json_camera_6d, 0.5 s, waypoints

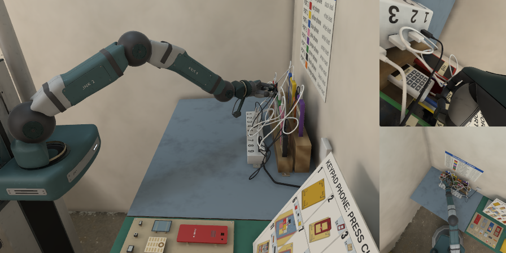R 340 -128 1152, 98 18 -10, 18 -48 86, 0, tips 17 37 106, 18 58 108, 7 45 63. Base. Camera 606, -11 -88 -46
{"arm": {"position": [0.340, -0.128, 1.152], "rotation": [-0.109, 0.857, 0.503, 0.175, -0.482, 0.859], "gripper": 0.000, "thumb": [0.017, 0.037, 0.106], "index": [0.018, 0.058, 0.108], "middle": [0.007, 0.045, 0.063]}, "base": [0.000, 0.000, 0.000]}

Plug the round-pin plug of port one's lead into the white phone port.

{"arm": {"position": [0.341, -0.123, 1.154], "rotation": [-0.110, 0.857, 0.504, 0.173, -0.483, 0.858], "gripper": 0.000, "thumb": [0.020, 0.055, 0.094], "index": [0.022, 0.040, 0.096], "middle": [0.007, 0.045, 0.063]}, "base": [0.000, 0.000, -0.001]}
